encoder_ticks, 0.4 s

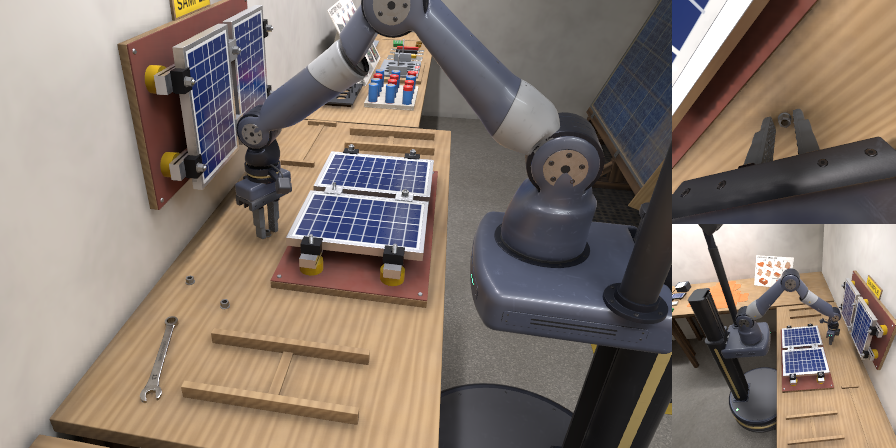R joints 3 57 72 0 52 24, 593 -28 15, 0 1 -100, 47 88 0, 25. Torso joints 533. Base. Camera 258 873 604, 17 -84 -52, -98 -21 1
2084,2696,2862,2053,2636,2324,25,533,0,0,2048

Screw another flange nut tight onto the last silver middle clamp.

2083,2693,2867,2053,2628,2325,2,533,0,0,2048
